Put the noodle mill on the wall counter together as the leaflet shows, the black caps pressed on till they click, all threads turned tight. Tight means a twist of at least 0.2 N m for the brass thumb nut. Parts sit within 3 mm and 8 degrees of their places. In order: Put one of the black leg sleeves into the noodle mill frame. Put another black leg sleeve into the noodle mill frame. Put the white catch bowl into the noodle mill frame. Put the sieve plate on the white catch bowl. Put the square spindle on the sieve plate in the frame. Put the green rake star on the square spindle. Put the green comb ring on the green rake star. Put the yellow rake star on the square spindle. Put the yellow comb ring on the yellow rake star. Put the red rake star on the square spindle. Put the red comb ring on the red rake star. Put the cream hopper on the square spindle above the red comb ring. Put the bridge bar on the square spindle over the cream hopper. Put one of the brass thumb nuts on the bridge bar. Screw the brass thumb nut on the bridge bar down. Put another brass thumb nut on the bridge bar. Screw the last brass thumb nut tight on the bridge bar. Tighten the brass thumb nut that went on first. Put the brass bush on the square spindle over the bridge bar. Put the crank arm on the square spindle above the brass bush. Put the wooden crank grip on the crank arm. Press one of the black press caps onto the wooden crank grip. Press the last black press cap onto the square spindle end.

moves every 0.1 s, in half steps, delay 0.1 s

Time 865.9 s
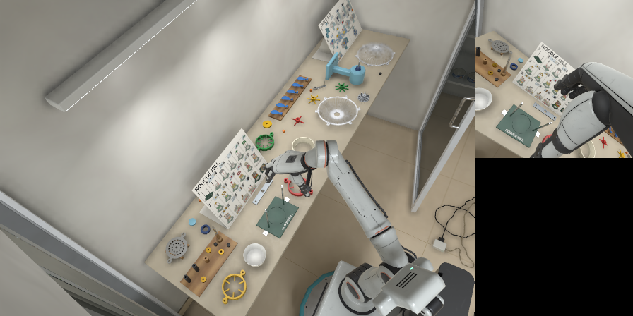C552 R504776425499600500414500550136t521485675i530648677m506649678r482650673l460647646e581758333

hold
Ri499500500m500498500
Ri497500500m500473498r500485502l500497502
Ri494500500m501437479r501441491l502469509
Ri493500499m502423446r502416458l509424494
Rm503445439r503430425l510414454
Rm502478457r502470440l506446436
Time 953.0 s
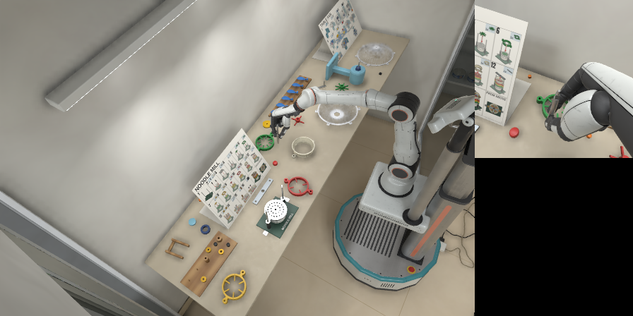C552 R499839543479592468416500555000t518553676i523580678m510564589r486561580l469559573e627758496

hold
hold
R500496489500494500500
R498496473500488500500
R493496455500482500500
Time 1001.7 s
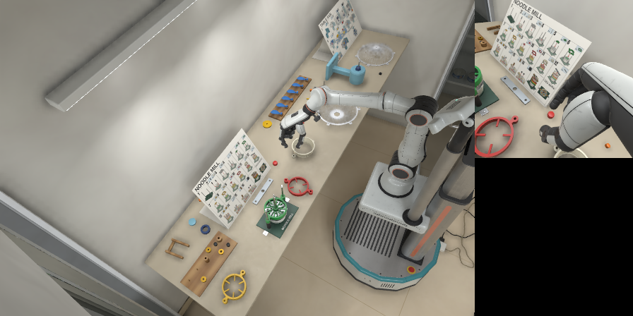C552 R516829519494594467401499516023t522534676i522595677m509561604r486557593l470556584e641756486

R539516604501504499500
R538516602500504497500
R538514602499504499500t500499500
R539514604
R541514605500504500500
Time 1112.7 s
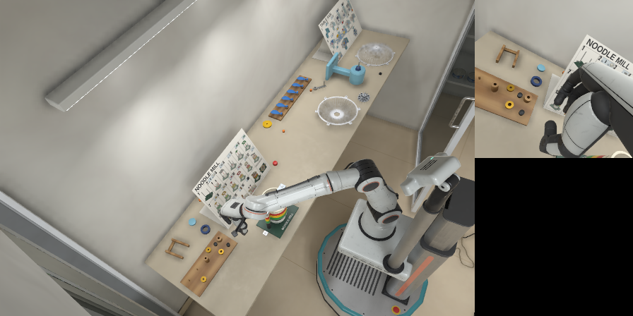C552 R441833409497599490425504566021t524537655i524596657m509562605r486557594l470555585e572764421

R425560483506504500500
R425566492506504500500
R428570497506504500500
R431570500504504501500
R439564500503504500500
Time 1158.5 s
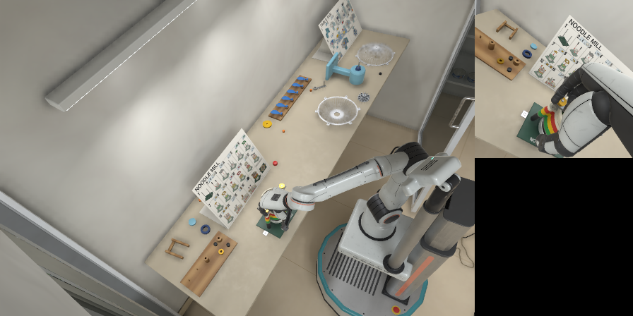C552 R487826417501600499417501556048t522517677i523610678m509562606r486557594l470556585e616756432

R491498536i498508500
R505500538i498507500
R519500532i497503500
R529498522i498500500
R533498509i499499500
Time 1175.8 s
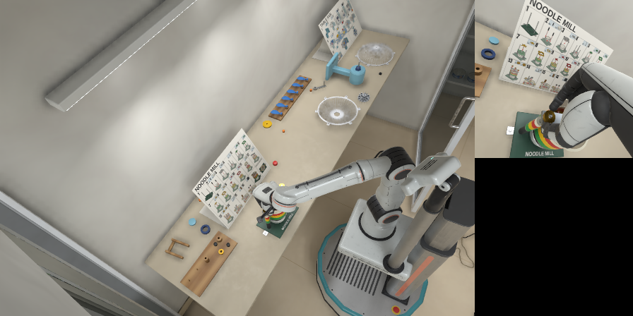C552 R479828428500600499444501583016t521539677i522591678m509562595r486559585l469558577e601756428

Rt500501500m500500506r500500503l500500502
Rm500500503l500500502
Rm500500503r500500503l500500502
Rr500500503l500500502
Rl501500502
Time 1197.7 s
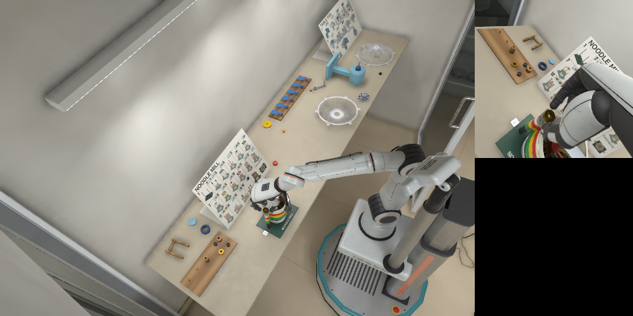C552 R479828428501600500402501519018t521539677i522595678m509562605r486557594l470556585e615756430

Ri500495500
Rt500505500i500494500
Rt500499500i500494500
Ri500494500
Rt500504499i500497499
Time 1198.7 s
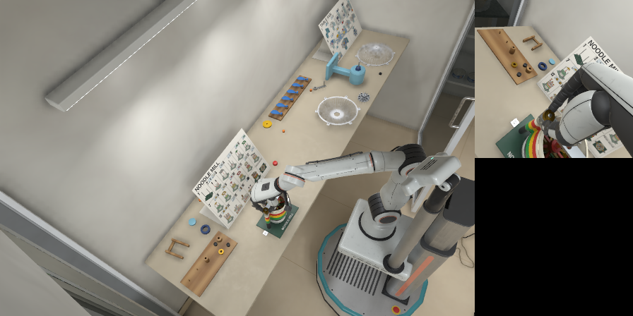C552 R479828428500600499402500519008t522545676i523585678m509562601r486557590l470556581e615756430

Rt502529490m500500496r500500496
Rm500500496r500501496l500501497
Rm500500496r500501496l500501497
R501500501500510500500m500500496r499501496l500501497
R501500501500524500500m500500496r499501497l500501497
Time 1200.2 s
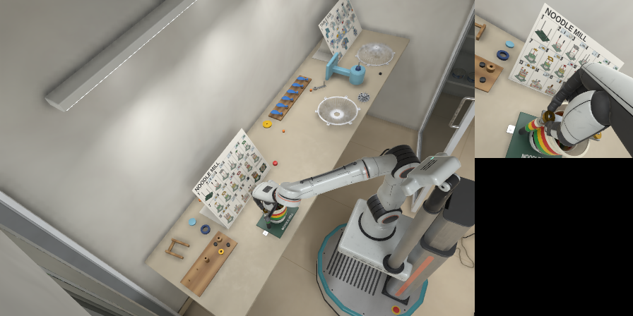C552 R479828428499600499433500574007t515546676i525584677m509564589r486561580l469560572e607756429

R503498503501524499500t506512497i500490497
R503498503499510499500t501500500i500501500
Rt501499500
Rt501499500i500501500
R501500499t501499500i500502500
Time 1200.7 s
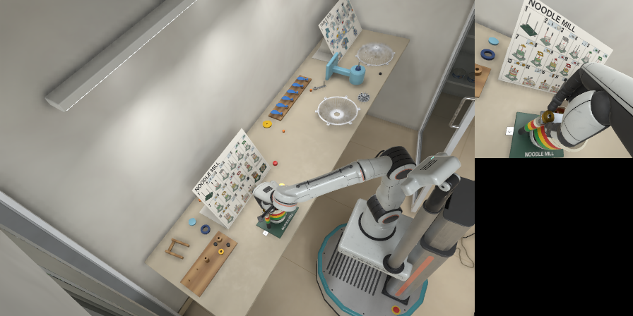C552 R479828429500600499444501583010t515543676i525586678m509564589r486561580l469560572e602756428

Rt501497500i500504500
Rt503494500i498507500m500498507r500497504l501497504
R501498501t504495500m500499508r500497509l500498504
Rt504498500i497503500m500500508r500499507l501497507
Rt503500500m500501506r500499504
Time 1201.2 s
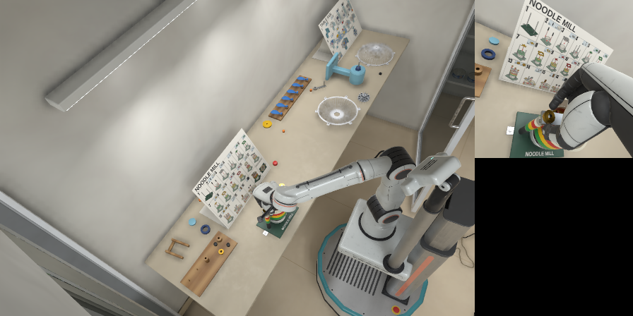C552 R479828428500600499444501583019t518538676i523594678m509562596r486558586l469557576e602756428

Rt502501500i499500500m500501505r500500503l501500502
Rm500500503r500500503l500500502
Rm500500503r500500503l500500502
Rm500500503r500500503l500500502
Rr500500503l501500502
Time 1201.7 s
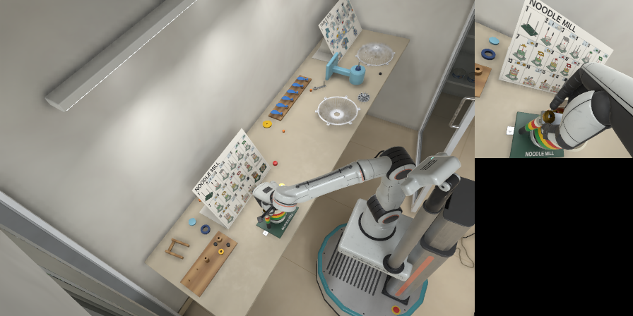C552 R479828428500600499444501583018t521539676i522594678m509562602r486558591l469556581e602756428

Rm499500502r500499502l501500502
Rm499499502r500499502
R503498503l500499502
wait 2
R501498501500472500500
R500498500501442499500
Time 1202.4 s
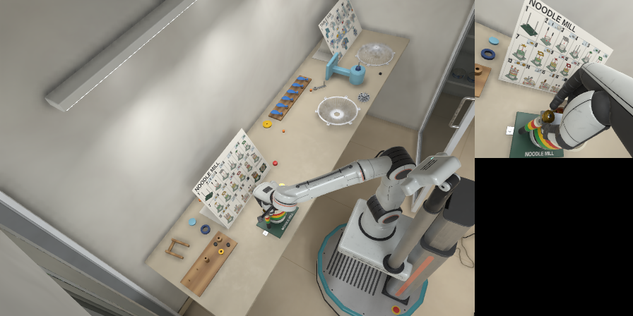C552 R479828428500600499444501583018t521539676i522594678m509562605r486557594l469555585e602756428

R501498501501432501500
R501498501499432501500
R501498501499436501500
R500496503497440503500
R501498501497458503500
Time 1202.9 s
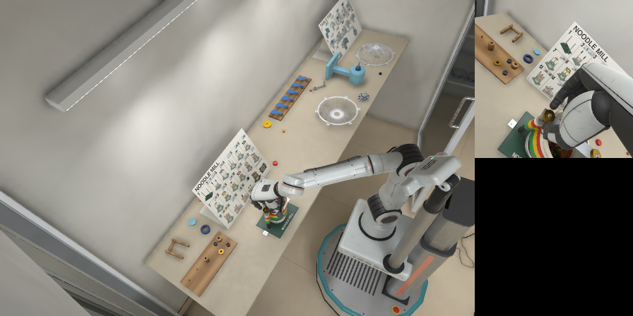C552 R479828428501600500407501538018t521539676i522594678m509562605r486557594l469555585e613756430

R502496504499480504500
R501498501
Ri501500500m499500500
Rt501504500i501495500
hold
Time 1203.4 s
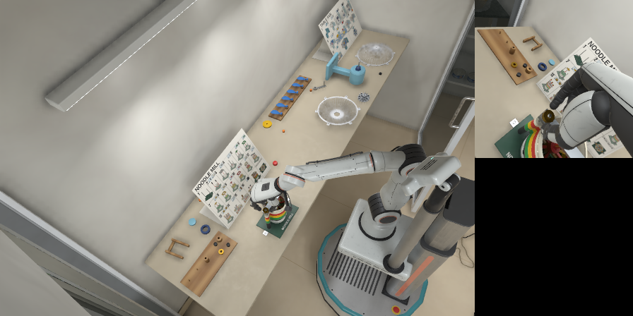C552 R479828428500600500402500519018t521539676i522594678m508562605r486557594l469555585e615756430

Rt500504500
Rt500498500i500495500
Rt500498500i501495500
Ri501495500
Rt501506499i501495498r500500499l501500499
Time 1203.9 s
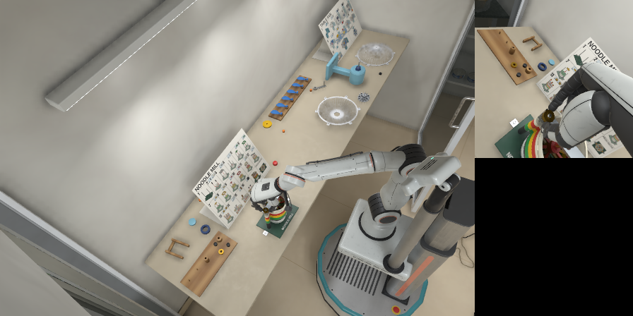C552 R479828428500600500402500519013t521540676i523588678m508561605r486557594l469555585e615756430

Rt502517496i502485495m500500496r500500496l501501497
Rt502526492i503476490l501501496
Rt502527491i503473489m501500495r500500496l501501496
Rt502522493i502476491m501500495r500500496l501501496
Rt502514497i500484495r500500496
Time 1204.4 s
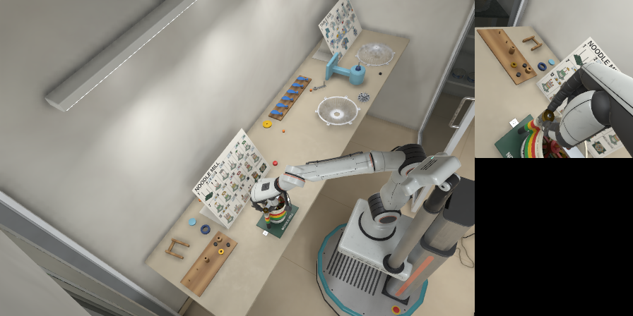C552 R479828428500600500402500519008t521544676i524585678m508562601r486557590l470556581e615756430

Rt502510498i501488497m501500496r500501496l500501497
Rm500500496r500501496l500501497
R501500501500510500500i502488496m500500496r499501496l500501497
R504500501500524500500m500500496r499501496l500501497
R504500501500532500500t502513497i501487496m500500496r499501497l500501497
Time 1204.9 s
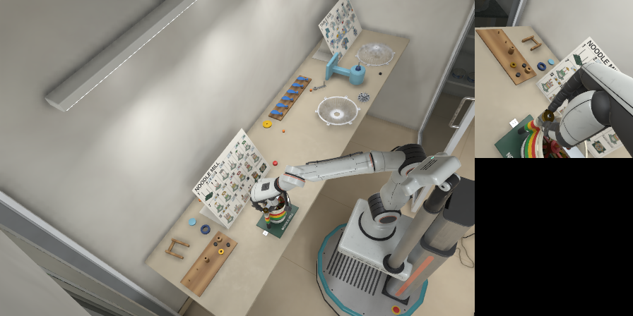C552 R479828428500600500402500522009t521543676i523585678m509562595r486558584l470558576e615756430

R503500500500534500500t503515496i502484495m500501496r500502497
R501500501501534499500t503518495i502481494
R501498501501534499500t505521494i503479492m500502498r500502499l500501499
R501498499500534500500t506524493i504477491r499502499
R503498500500536500500t507526492i505475490
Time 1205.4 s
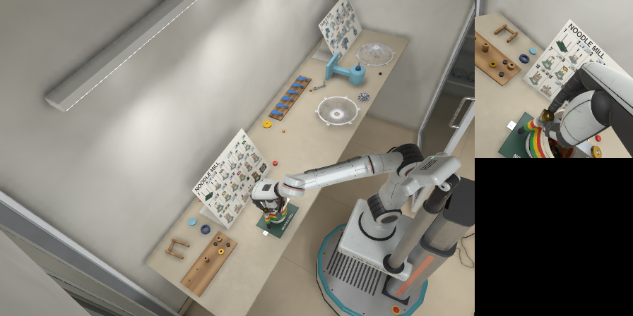C552 R479828428500600499414500550008t518544676i522584678m509563589r486560580l469559573e612756430

R503498500501534499500
R501498499501534499500
R501498499500536500500t510526492
R503498500500536500500t511524492i502476490
R501498501501526499500t506511497i500489496
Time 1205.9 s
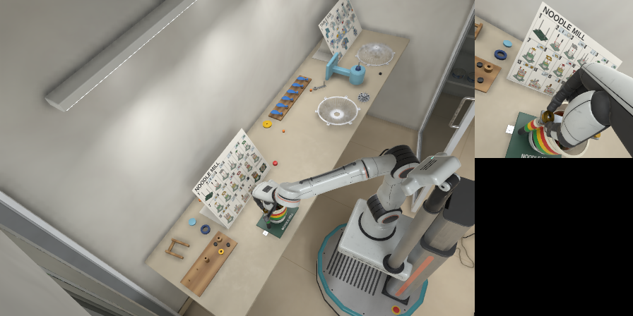C552 R479828428499600499435500576007t515545675i525583678m509564589r485561579l469560572e605756429

R501498501501512499500t501499500i499500500
Rt502499500i500501500
Rt502498500i500502500
Rt502498500i500502500
Rt501497500i500503500
Rt503495501i498507500m500498507r500497504l500500503
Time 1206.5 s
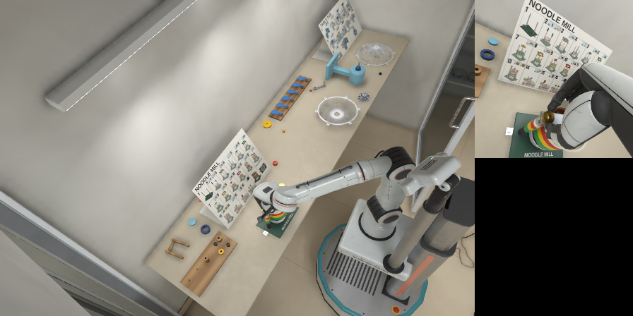C552 R479828428500600500444500583012t515542675i525586678m509564589r485561579l469560572e602756428

Rt504497501m500499508r500497509l501497507
Rt504499501i497505500m500499508r500500507l502495507
Rt503501500r500499504l501497506
Rt502501500m500500503r500500503l500500504
Rm500500503r500500503l500501504
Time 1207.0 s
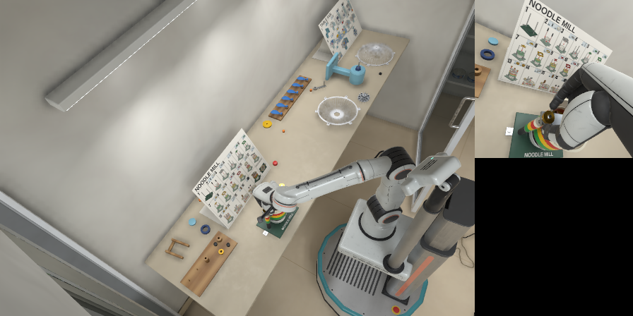C552 R479828428500600500444500583018t519538676i522594678m509563598r486559588l470556580e602756428

Rt501500500m500500503r500500503l501500503
Rm499500503r500500503
Rm499500503l501499501
R503500500499482499500m500500503r500499502
R501500499499454499500m500500503
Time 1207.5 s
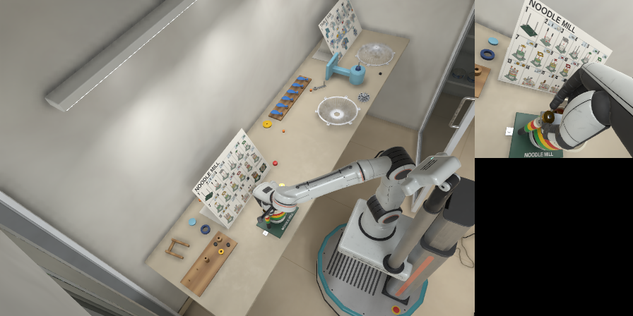C552 R479828428500600500442500582018t521539676i522594678m509562602r486558592l470555584e602756428

R503498500499436501500m500500503
R501498501497432503500
R501498501497432503500
R501498501499438501500
R501496501499448501500
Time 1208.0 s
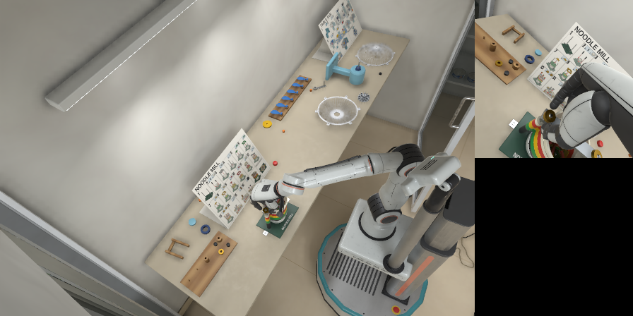C552 R479828428501600499407501536018t521539676i522594678m509562605r486557593l470555584e612756430

R500496503499472504500
hold
R501498501499500501500
Rt500503500i499497500
Rt500504500i499496500
Ri500496500
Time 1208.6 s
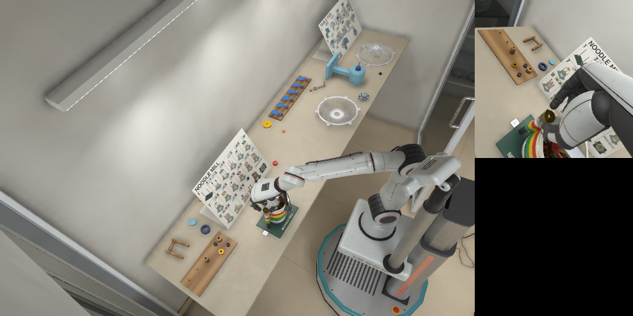C552 R479828428500600499402500519017t521539676i522594678m509562605r486557593l470555584e615756430

Rt500499500i500495500
Ri500495500
Ri500495500
Ri501495500
Rt501504500i501496499m500500499
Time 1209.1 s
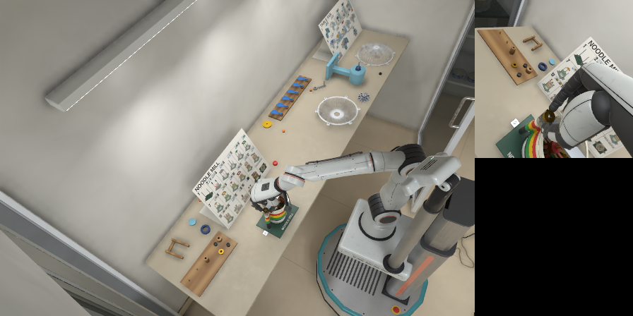C552 R479828428500600499402500519013t521540676i522587678m509562606r486557593l470555584e615756430

R504500501t501515497i502486495m500500496r500501497l500501497
Rt503525493i504476491m500499495r500500496l501500496
Rt503526491i505473489m500500495r500500496l501501496
Rt503527491i505471489m500500495r500500496l501501496
Rt502526492m500500496r500501496
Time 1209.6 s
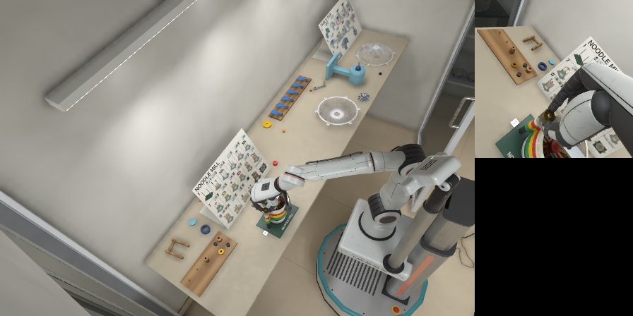C552 R479828428500600499402500519008t521544676i523586678m509562600r486557589l470556580e615756430

Rm500500496r500501496l501501497
R501498499500504500500i505472489m500500496r500501496l500501497
R503500500500516500500
R503500500500528500500m500500496r500501496l500501497
R503498500500534500500
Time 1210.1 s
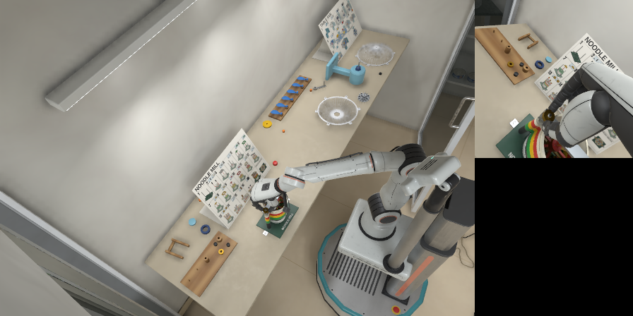C552 R479828428500600499404500527008t520544676i522585678m509562594r486558583l470558576e615756430

R501498499500536500500t504526491m500500496r499501497l500501497
R501498499500534500500
R501498501501534499500t507526492m500501497r499502498
R501498501501534499500
R501498499501534499500
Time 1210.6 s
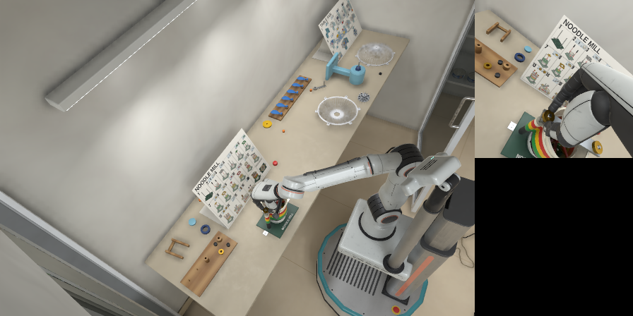C552 R479828428500600499418501557008t517545676i523584678m509563589r485560580l469559572e611756430

R503498500500534500500
R503498500500536500500
R503498500501536499500t511526492i504474490r500501500
R503498500501530499500t508517495i502483494
R504498501501518499500t503504499i500496499r500500499
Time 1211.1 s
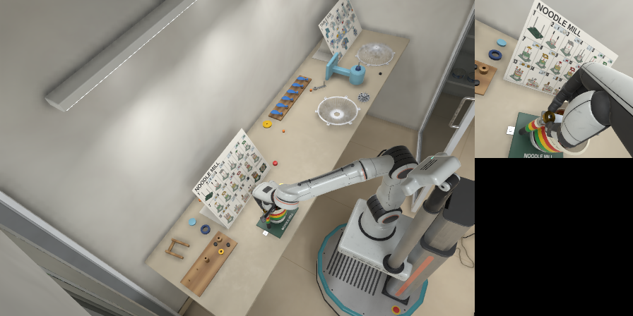C552 R479828428499600499440500580007t514545675i523584678m509564589r486561579l469559572e604756429

Rt502499500i500501500r500499500
Rt501498500i500501500
Rt501498500i500502499
Rt501497500
Rt502495501i499506500m500500503r500499502l500499502
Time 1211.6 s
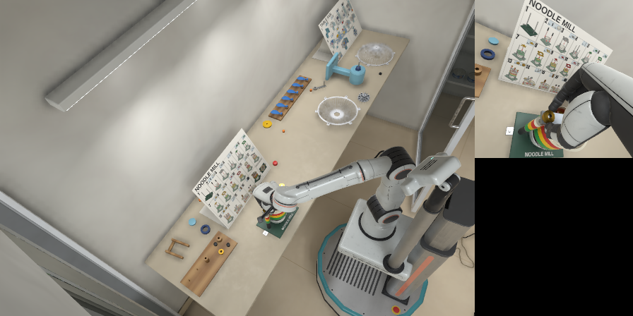C552 R479828428500600500444500583012t515542675i522587677m509564589r486560580l469559572e602756428

Rt504496501i499508501m500498510r500496505l501497507
Rt504498501i499506501m500499507r500498508l501497507
Rt504500500i500502500m500497507l502497505
Ri500499500m500498506r500500504l501499505
Rr500500503l500501504
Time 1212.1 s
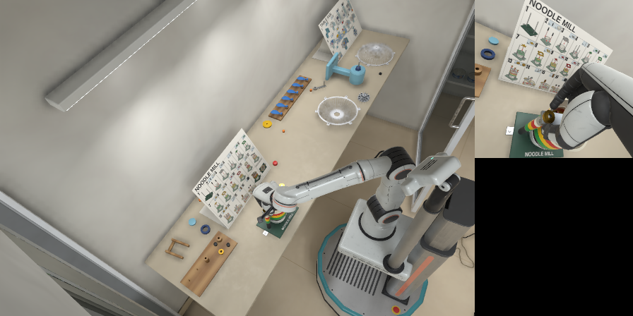C552 R479828428500600500444500583018t520539676i522595678m509560598r486557588l470555580e602756428

Rr500500503l500501504
Rm499501502r500500503
Rm499501502r500500503
R501500501499492499500r500500503
R500500500497466500500m500501502
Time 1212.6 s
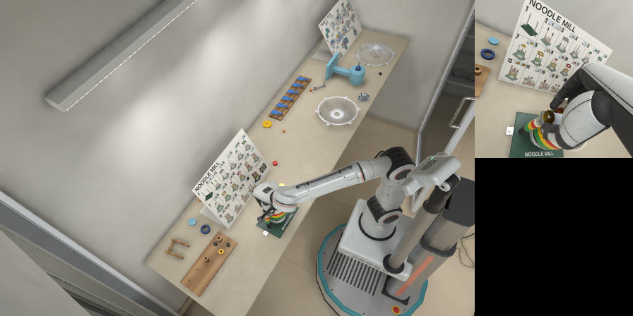C552 R479828428500600499443500582017t521539676i522594678m509560603r486557592l470556584e602756428

R500498500499440501500
R504498501499430501500m500501502
R503498500499432501500m500501501
R501498501497438503500m500501501
R501496501497444503500
